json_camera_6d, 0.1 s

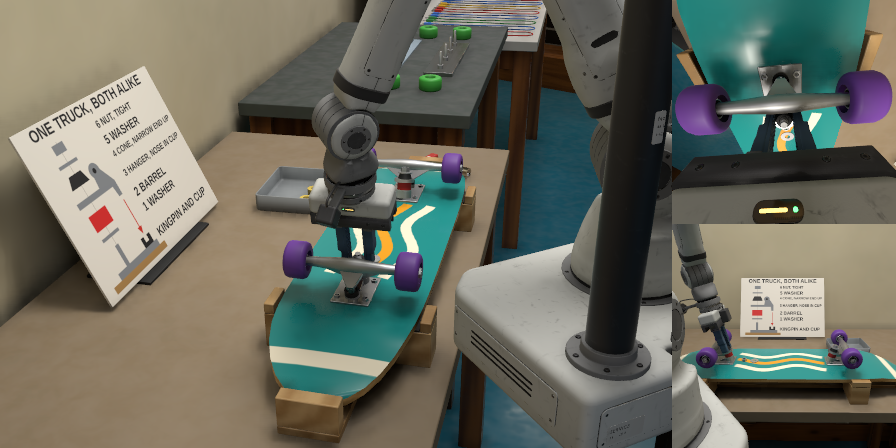R 32 47 1183, 9 77 64, -96 -10 25, 22. Base. Camera 1489, -3 -90 -43
{"arm": {"position": [0.032, 0.047, 1.183], "rotation": [-0.254, 0.634, -0.730, -0.963, -0.097, 0.251], "gripper": 0.022}, "base": [0.000, 0.000, 0.000]}

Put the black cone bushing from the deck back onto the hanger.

{"arm": {"position": [0.032, 0.048, 1.184], "rotation": [-0.254, 0.635, -0.729, -0.963, -0.097, 0.251], "gripper": 0.032}, "base": [0.000, 0.000, 0.000]}
